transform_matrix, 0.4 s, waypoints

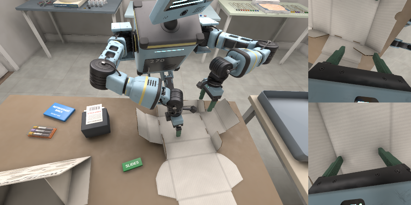R 516 -45 16, 1 14 -99, 100 -2 0, 108. L 468 126 101, 11 -8 -99, -99 1 -11, 85. Base. Camera 888 -258 667, -63 16 -76, 21 98 3
right matrix: 0.015 1.000 0.005 0.516 0.990 -0.016 0.142 -0.045 0.142 0.003 -0.990 0.016; gripper: 0.108
left matrix: -0.014 -0.993 0.114 0.468 -0.997 0.006 -0.076 0.126 0.075 -0.114 -0.991 0.101; gripper: 0.085
base: 0.000 0.000 0.000

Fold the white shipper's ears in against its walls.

right matrix: 0.008 1.000 0.002 0.514 0.990 -0.008 0.141 -0.045 0.141 0.001 -0.990 0.004; gripper: 0.110
left matrix: -0.010 -0.998 0.068 0.509 -0.998 0.005 -0.069 0.123 0.069 -0.068 -0.995 0.091; gripper: 0.077
